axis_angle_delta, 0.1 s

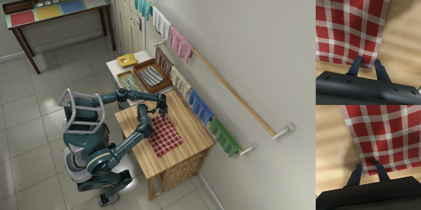R 447 61 13, 0 -4 -100, -1 -100 4, 40. L 621 65 13, 2 -4 -100, 2 100 -4, 40. Base. Camera 66 -754 1510, 31 50 -81, 87 -49 3

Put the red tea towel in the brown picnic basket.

right position: 0.0 -0.2 -0.2; gripper: 3.6
left position: 0.0 -0.2 -0.2; rotation: 0.76 0.65 -0.03 0.7; gripper: 3.6
